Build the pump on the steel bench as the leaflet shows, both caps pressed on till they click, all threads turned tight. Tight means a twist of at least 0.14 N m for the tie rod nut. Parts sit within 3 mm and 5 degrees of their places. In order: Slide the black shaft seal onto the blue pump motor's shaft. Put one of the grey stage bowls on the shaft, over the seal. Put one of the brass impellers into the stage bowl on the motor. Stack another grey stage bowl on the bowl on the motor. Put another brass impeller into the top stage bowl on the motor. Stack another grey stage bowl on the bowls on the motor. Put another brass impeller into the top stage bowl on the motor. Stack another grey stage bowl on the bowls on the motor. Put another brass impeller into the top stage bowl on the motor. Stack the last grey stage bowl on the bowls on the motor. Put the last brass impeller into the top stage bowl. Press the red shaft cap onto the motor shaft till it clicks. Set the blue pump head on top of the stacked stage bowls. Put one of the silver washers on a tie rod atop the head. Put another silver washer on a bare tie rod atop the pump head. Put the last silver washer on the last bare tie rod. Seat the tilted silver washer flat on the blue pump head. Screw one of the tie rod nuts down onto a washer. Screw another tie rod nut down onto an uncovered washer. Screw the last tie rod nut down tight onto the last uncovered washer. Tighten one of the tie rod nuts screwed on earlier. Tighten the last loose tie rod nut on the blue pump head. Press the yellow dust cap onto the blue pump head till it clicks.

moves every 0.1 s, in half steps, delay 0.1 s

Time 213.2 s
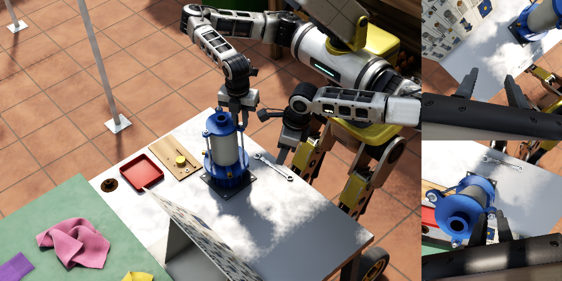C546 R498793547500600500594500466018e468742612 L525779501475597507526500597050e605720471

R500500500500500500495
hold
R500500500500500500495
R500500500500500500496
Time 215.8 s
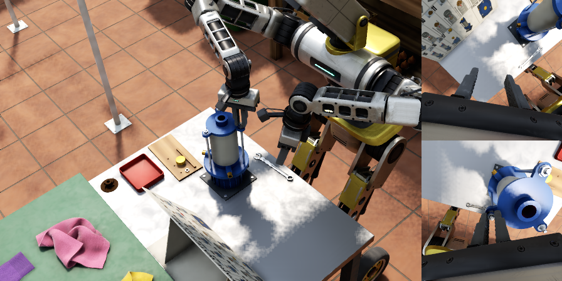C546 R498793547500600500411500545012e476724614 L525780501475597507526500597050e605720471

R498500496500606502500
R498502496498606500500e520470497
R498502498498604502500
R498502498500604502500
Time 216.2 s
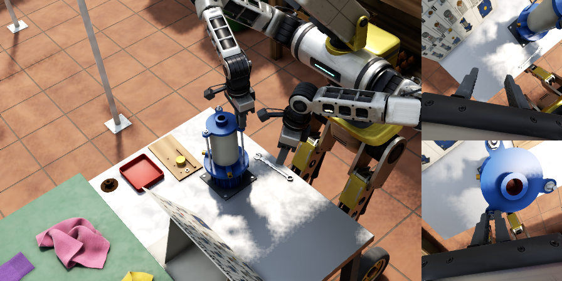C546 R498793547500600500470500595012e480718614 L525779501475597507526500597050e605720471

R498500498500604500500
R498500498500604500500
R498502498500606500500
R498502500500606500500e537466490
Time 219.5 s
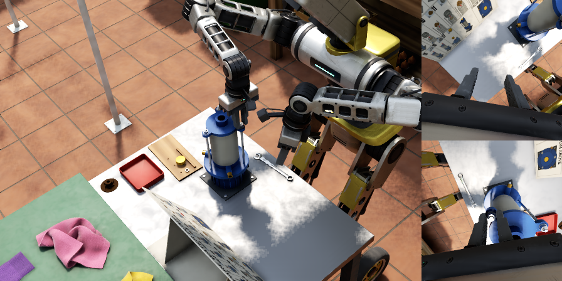C546 R498793547500600500426500433018e471732614 L525779501475597507526500597050e605720471

R500500500500392500500
R500502500502392500500
R500500498500394500500e496514496
R500500498500394500500
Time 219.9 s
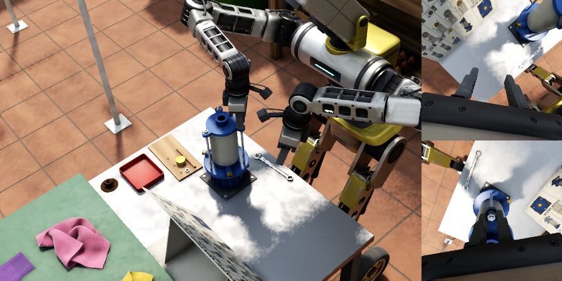C546 R498793547500600500497500400018e470736613 L525780501475597507526500597050e605720471

R500500500500392500500
R500500500500392500500
R500500500500418500500e498508498
R500500502500460500500
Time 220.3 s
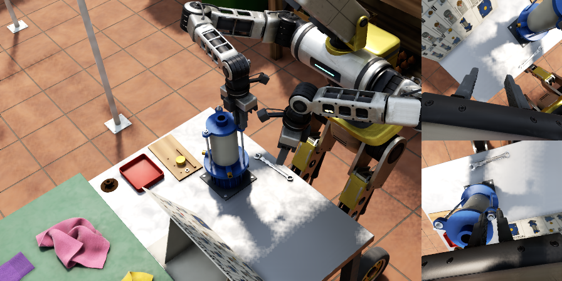C546 R498793547500600500570500429018e468740612 L525779501475597507526500597050e605720471

hold
R500500500
R500500500500502500495
hold
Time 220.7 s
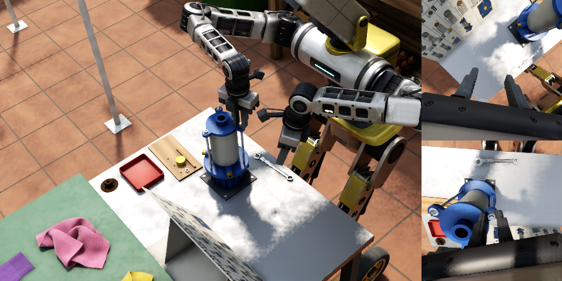C546 R498793547500600500581500442018e469740613 L525779501475597507526500597050e605720471

R500500500500500500496
hold
R500500500500500500496
hold
R500500500500524500500
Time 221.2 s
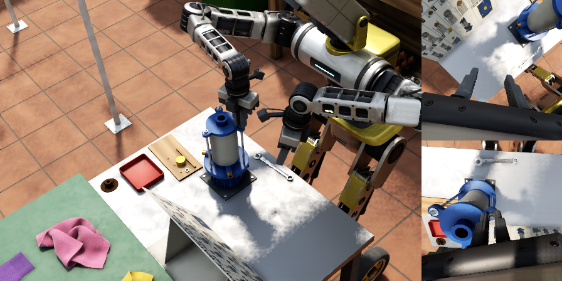C546 R498793547500600500581500442012e469740613 L525779501475597507526500597050e605720471

R500500500500568500500
R500500500500598500500
R500500498500606500500e506480500
R502500498500606500500
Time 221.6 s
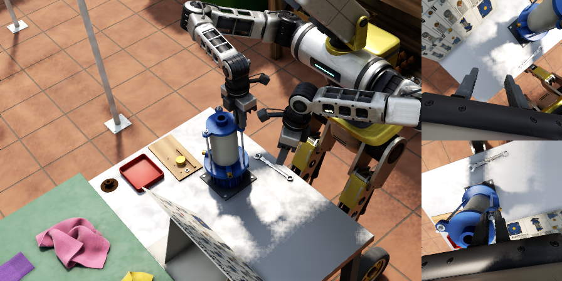C546 R498793547500600500549500413012e469739613 L525779501475597507526500597050e605720471

R502500498500608500500
R502500498500608500500e508478502
R502500498500608500500
R502500498500608500500
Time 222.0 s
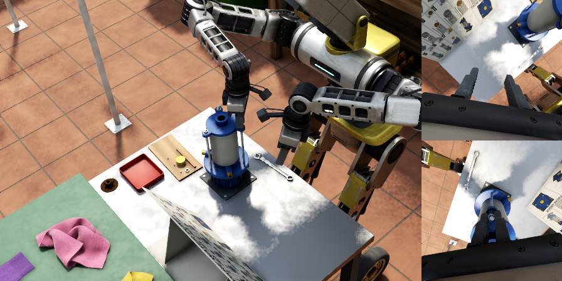C546 R498793547500600500471500404012e470734613 L525780501475597507526500597050e605720471

R500500498498608500500e510478503
R500500496498606500500
R500500496500606500500
R500500496500608500500e512476501
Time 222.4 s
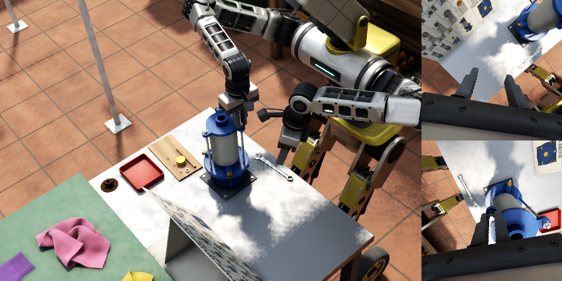C546 R498793547500600500411500455012e472730614 L525779501475597507526500597050e605720471

R500502496498608500500
R500502496498608500500
R500500496500608500500e516472499
R498500496500608500500
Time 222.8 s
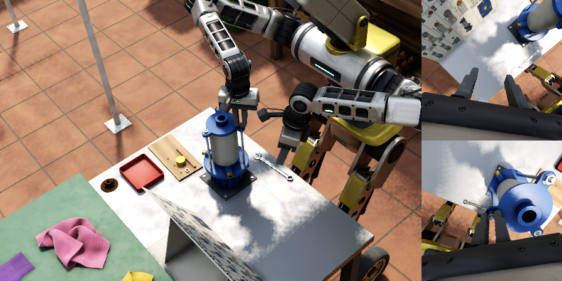C546 R498793547500600500406500533012e475725614 L525779501475597507526500597050e605720471

R498500496500608502500
R498502496500608502500
R498502498498608502500e522470497
R498502498498608502500
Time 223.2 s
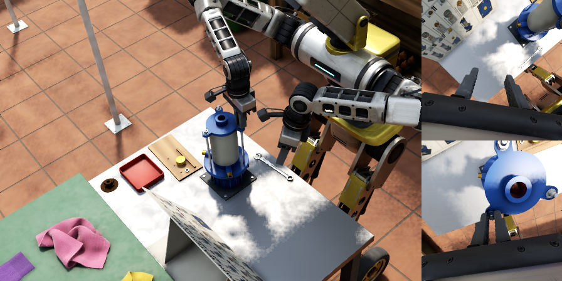C546 R498793547500600501459500591012e478720613 L525779501475597507526500597050e605720471

R498502498500608500500
R498502498500608500500
R498502498500608500500e531466492
R498502498500608500500
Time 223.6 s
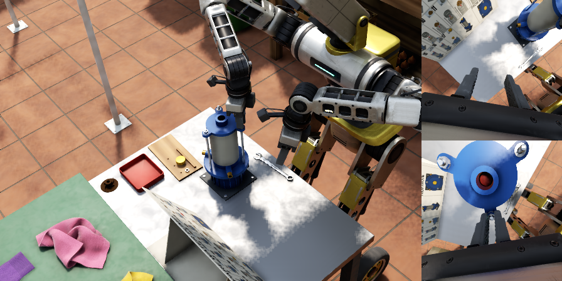C546 R498793547500600500529500596012e483713613 L525779501475597507526500597050e605720471

R498502500500608502500
R498502500500584502500
R498500500500540500500
hold
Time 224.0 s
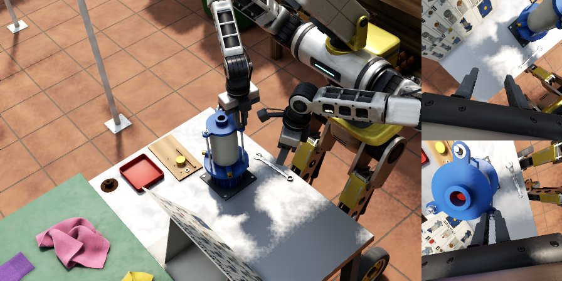C546 R498793547500600500591500542012e490707611 L525779501475597507526500597050e605720471

hold
R498500500500500500510
R498500500500500500506
hold
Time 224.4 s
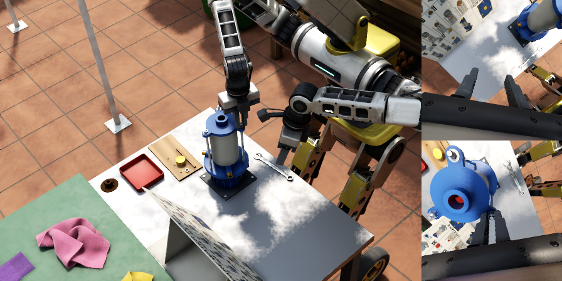C546 R498793547500600500593500538021e491706611 L525779501475597507526500597050e605720471

hold
R502500500500492500500
R502502500500454500500
R500502500500414500500
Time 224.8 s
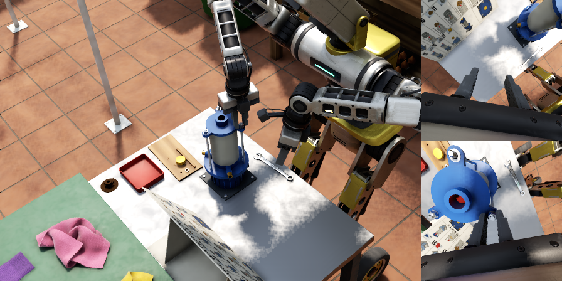C546 R498793547500600500592500540018e490707611 L525779501475597507526500597050e605720471

R500500500500396500500
R500500500500394502500
R500500500500394502500
R500500500500394500500
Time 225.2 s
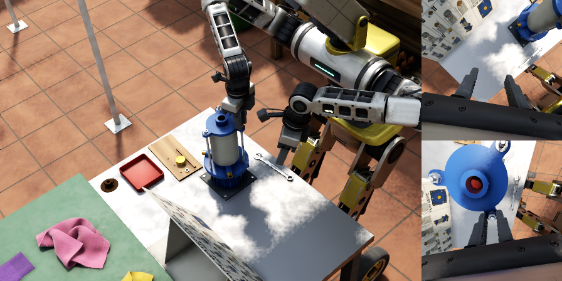C546 R498793547500600500544500590018e484713613 L525779501475597507526500597050e605720471

R500500500500394500500e480526503
R500500500500392500500
R500500500500392500500
R498500500500394500500
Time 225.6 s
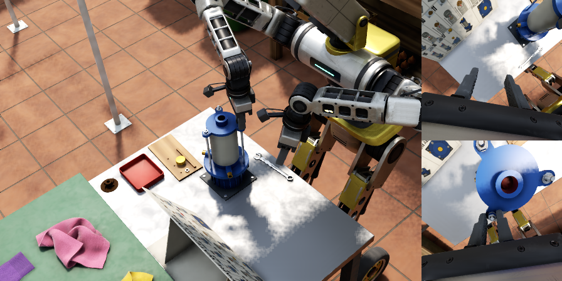C546 R498793547500600500465500594018e479719614 L525779501475597507526500597050e605720471

R500500500500394500500e486522499
R502500500500394500500
R500500500500392500500
R500502500500392500500
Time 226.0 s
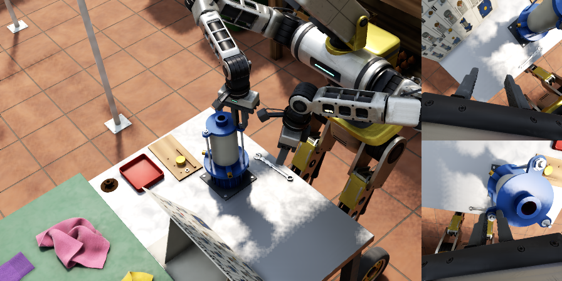C546 R498793547500600500409500540018e475725614 L525779501475597507526500597050e605720471

R500500500500394500500e490520499
R500500500500394500500
R500500500500392500500
R500500500500392500500e492518498
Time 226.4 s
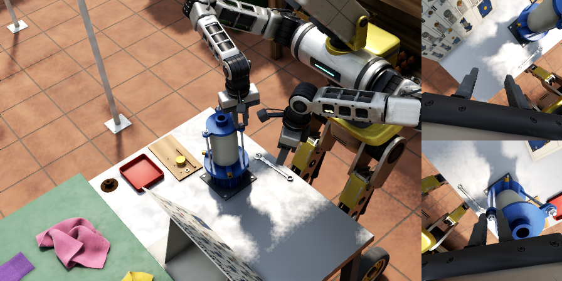C546 R498793547500600500404500471018e472730614 L525780501475597507526500597050e605720471

R500500500500394500500
R500500500500394500500
R500500500500392500500e494518498
R500500500500392500500
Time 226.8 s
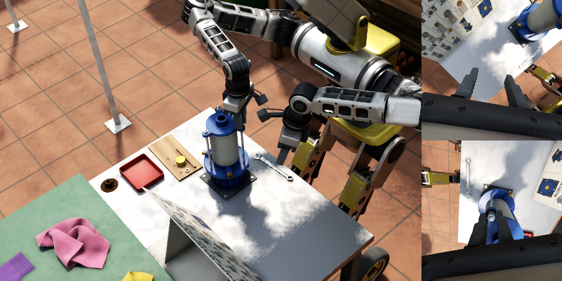C546 R498793547500600500463500407018e470735613 L525779501475597507526500597050e605720471

R500500500500394500500
R500500498500394500500e494516498
R500502500500394500500
R500500500500400500500
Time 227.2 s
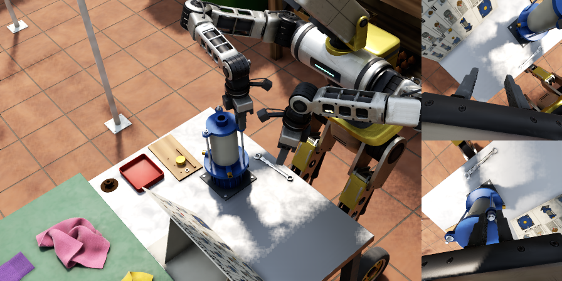C546 R498793547500600500542500409018e469739613 L525779501475597507526500597050e605720471

R500500500500438500500
R500500500500478500500
hold
R500500500500500500495
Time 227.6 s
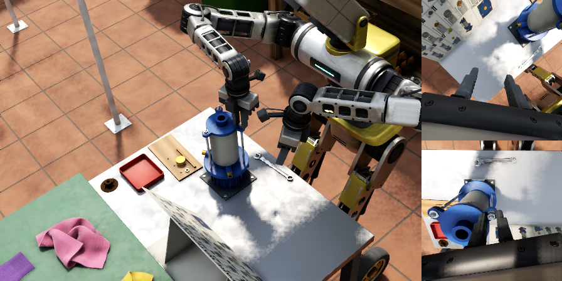C546 R498793547500600500579500439018e468741612 L525779501475597507526500597050e605720471

hold
R500500500500500500495
R500500500500500500496
hold
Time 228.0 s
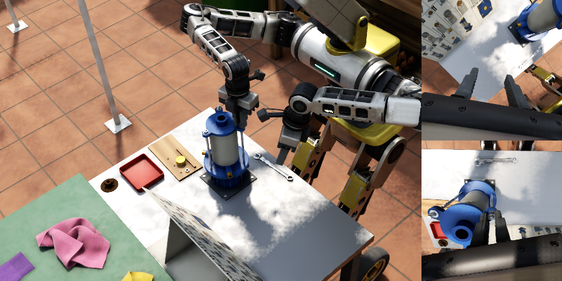C546 R498793547500600500579500439012e468741612 L525779501475597507526500597050e605720471

R500500500500500500496
R500500500500508500500
R502500500500546500500e504486500
R502500500500584500500
R502500500500602500500
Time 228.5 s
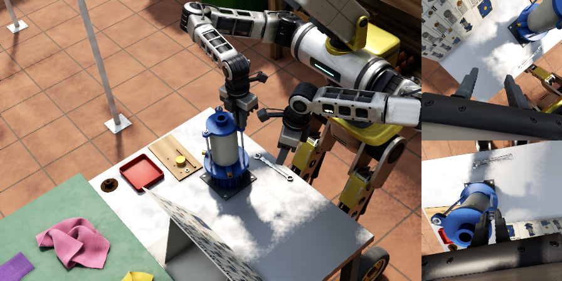C546 R498793547500600500563500422012e469740613 L525779501475597507526500597050e605720471

R502500500500606500500e506482500
R502500498500606500500
R502500498500606500500
R502500498500608500500e508478502
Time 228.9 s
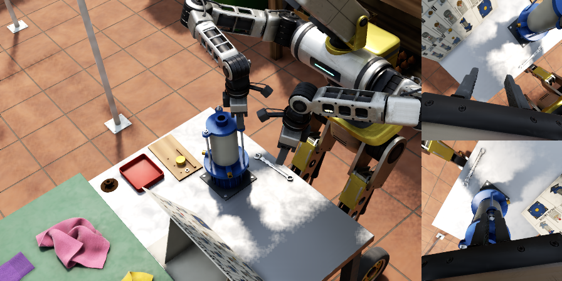C546 R498794547499600500489500401012e470736613 L525779501475597507526500597050e605720471

R502500498500608500500
R502500498498606500500
R502500496498606500500e510478503
R500500496498606500500
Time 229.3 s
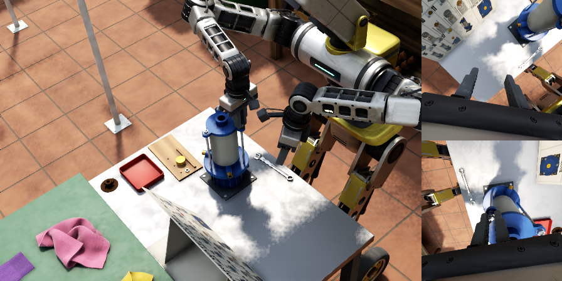C546 R498794547500600500421500439012e471732613 L525780501475597507526500597050e605720471

R500500496500606500500
R500500496500606500500e512476499
R500500496498608500500
R500500496498608502500
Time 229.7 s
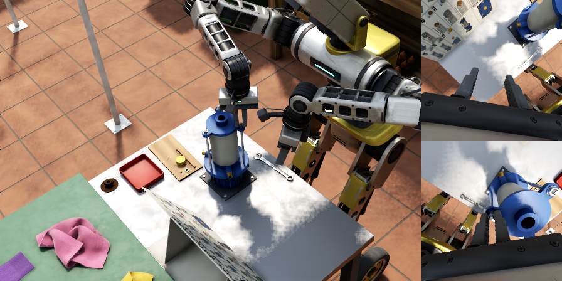C546 R498794547500600501401500515012e474728614 L525779501475597507526500597050e605720471

R498500496498606502500e516474499
R498500496500606500500
R498500496500608500500
R498500496500608502500e520470497
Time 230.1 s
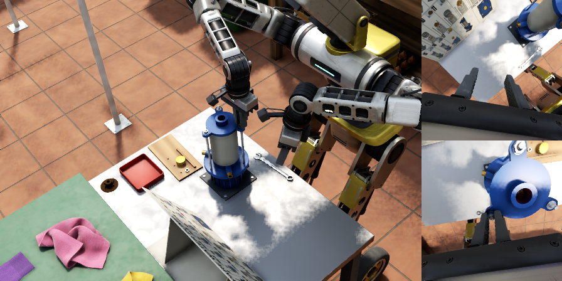C546 R498794547501600501442500582012e477722614 L525779501475597507526500597050e605720471

R498500496500606502500
R498500498500606502500
R498500498500606502500e524468495
R498500498500606502500
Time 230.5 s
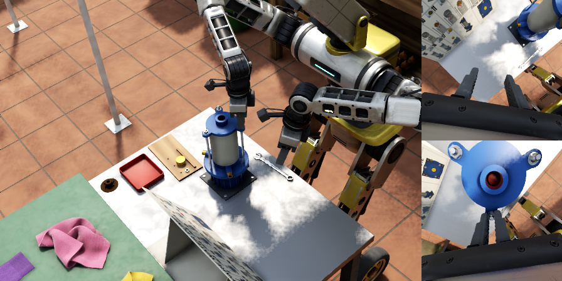C546 R499794547500600500518500598012e481717613 L525779501475597507526500597050e605720471

R498500498500608502500
R498500500500608500500
R498500500500598500500e535468492
R498500500500562500500
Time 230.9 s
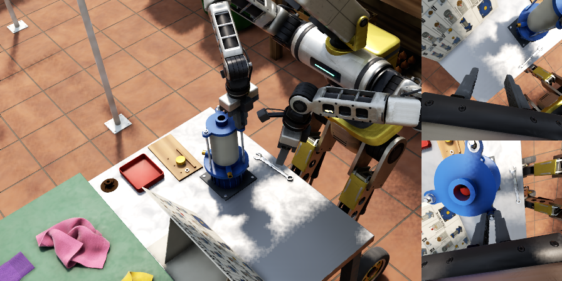C546 R498794547500600500583500555012e487710612 L525779501475597507526500597050e605720471

hold
hold
hold
R498500500500500502510
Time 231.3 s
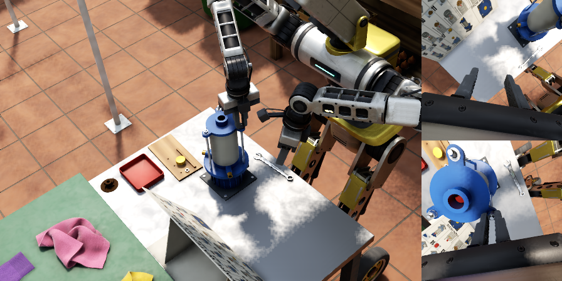C546 R498794547500600500592500539012e490707611 L525779501475597507526500597050e605720471

R498500500500500502506
hold
hold
R502500500500476498500
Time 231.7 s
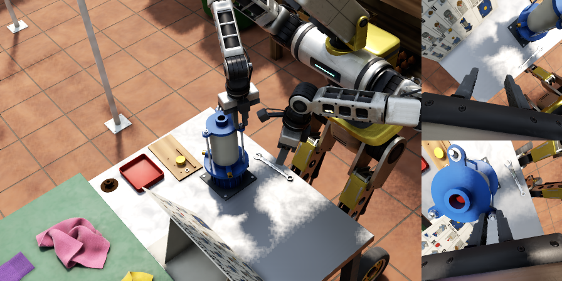C546 R498794547499600500592501539018e490707611 L525779501475597507526500597050e605720471

R502500500500432498500
R500500500500402500500
R498502500500394502500
R500502500500394500500
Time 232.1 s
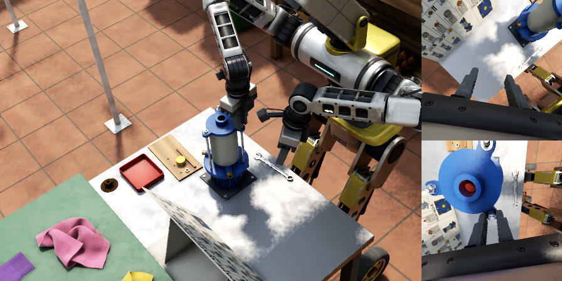C546 R498794547500600500559500580018e486711612 L525779501475597507526500597050e605720471

R500500500500394500500
R500500500500394500500
R500500500500394500500e482524501
R500500500500392500500
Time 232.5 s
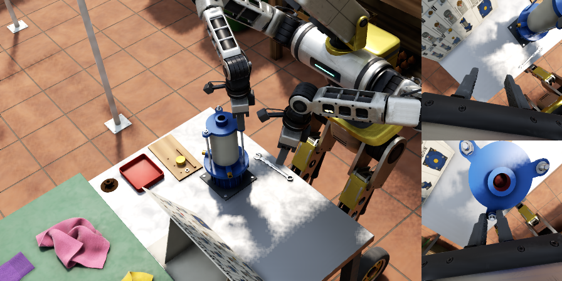C546 R498794547500600500484500599018e480718613 L525779501475597507526500597050e605720471

R500500500500392500500
R500500500500394500500
R500500500500394500500e486522501
R500500500500394500500
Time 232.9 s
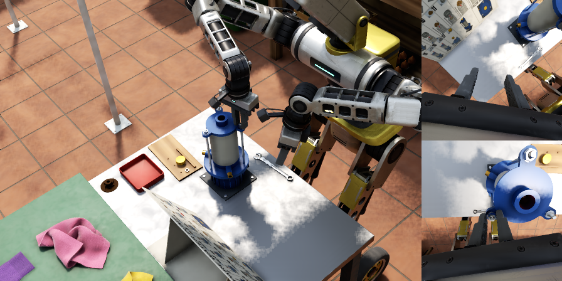C546 R498794547500600500424500564018e476724614 L525779501475597507526500597050e605720471

R500500500500392500500
R500500500500392500500
R500500500500394500500e492518500
R500500500500394500500
